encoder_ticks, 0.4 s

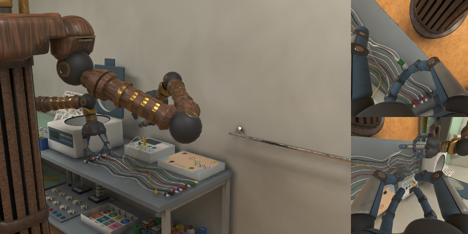R joints 73 66 -91 130 96 -68 9, 509 -111 316, 0 70 -71, 72 49 49, 45, tips 0 -32 179, 32 0 179, 0 32 179, -32 0 179. L joints 70 58 -115 135 55 -85 69, 416 135 103, 0 -22 -97, -100 2 0, 0, tips 0 8 163, 130 0 170, 0 -8 163, -131 0 169. Torso joints 432. Base. Camera -650 -1413 755, 71 66 -24, 68 -73 -1
2875,2796,1018,3528,3145,1275,2150,45,0,-32,179,32,0,179,0,32,179,-32,0,179,2844,2704,736,3584,2670,1081,2830,0,0,8,163,130,0,170,0,-8,163,-131,0,169,432,0,0,2048

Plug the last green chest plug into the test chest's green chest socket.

2869,2792,1017,3531,3137,1280,2158,45,0,-32,179,32,0,179,0,32,179,-32,0,179,2822,2631,877,3508,2838,1206,2717,1,0,-5,153,127,0,171,0,10,147,-126,0,171,433,0,0,2048
